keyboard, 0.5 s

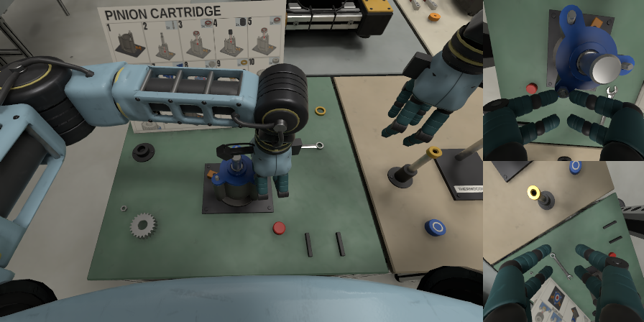R 284 329 260, -1 100 1, -49 0 -87, 34, tips 19 -25 131, 19 25 131, -19 25 131, -19 -25 131. L 50 441 212, 0 100 0, -11 0 99, 12, tips 19 14 109, 19 -14 109, -19 -13 108, -19 13 108. Base. Camera 545, 0 87 49, 100 0 0

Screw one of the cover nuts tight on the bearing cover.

R> x1 L> a2 w4 q12 ring 0 1 0
